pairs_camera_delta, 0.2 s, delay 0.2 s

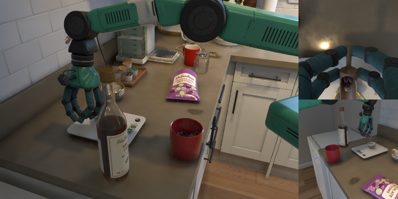R -194 47 734, -9 94 31, -93 -19 31, 4, tips 19 -8 146, 18 11 146, -18 18 146, -18 -18 146. Camera 1419, 0 -87 -49

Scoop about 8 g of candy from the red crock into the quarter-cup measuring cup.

position x=+1 y=-3 z=+3 rotation rx=-4.1 ry=-1.0 rz=+1.7 grip=-4 thumb thumb_x=+0 thumb_y=+8 thumb_z=-4 index index_x=+0 index_y=-12 index_z=-5 middle middle_x=+0 middle_y=-17 middle_z=-7 ring ring_x=+0 ring_y=+16 ring_z=-6
